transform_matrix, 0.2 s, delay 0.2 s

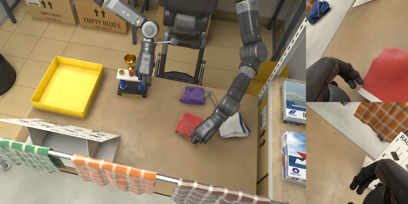R 477 -96 223, 0 0 -100, 100 0 0, 21, tips 15 29 124, 24 65 125, 6 65 125, -10 40 66, -21 39 59. L 605 172 38, 1 -1 -100, -74 67 -1, 37, tips 15 -21 125, 24 -73 126, 6 -73 125, -10 -40 66, -21 -39 60. Base. Camera 1177 70 1173, -53 -11 -84, -22 98 1
right matrix: 0.000 1.000 0.005 0.477 1.000 0.000 0.002 -0.096 0.002 0.005 -1.000 0.223; gripper: 0.021; thumb: 0.015 0.029 0.124; index: 0.024 0.065 0.125; middle: 0.006 0.065 0.125; ring: -0.010 0.040 0.066; little: -0.021 0.039 0.059
left matrix: -0.670 -0.742 0.012 0.605 -0.742 0.670 -0.006 0.172 -0.003 -0.013 -1.000 0.038; gripper: 0.037; thumb: 0.015 -0.021 0.125; index: 0.024 -0.073 0.126; middle: 0.006 -0.073 0.125; ring: -0.010 -0.040 0.066; little: -0.021 -0.039 0.060
base: 0.000 0.000 0.000

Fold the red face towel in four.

right matrix: -0.003 1.000 0.005 0.477 1.000 0.003 0.003 -0.096 0.003 0.005 -1.000 0.223; thumb: 0.015 0.028 0.125; little: -0.021 0.039 0.058
left matrix: -0.677 -0.736 0.011 0.605 -0.736 0.677 -0.007 0.173 -0.002 -0.012 -1.000 0.019; middle: 0.006 -0.072 0.126; ring: -0.010 -0.040 0.065; little: -0.022 -0.039 0.059
